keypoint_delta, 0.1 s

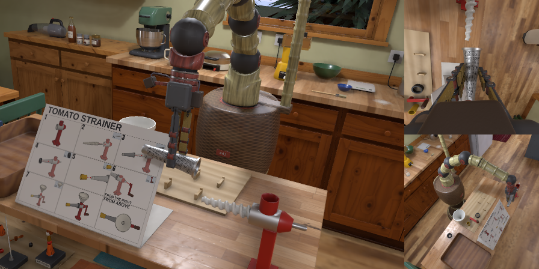R -31 387 771, -5 99 -15, -22 -16 -96, 34. Base. Camera 641, 4 39 92, 100 -9 0

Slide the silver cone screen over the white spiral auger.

R497544496490494467506505532 B500500500
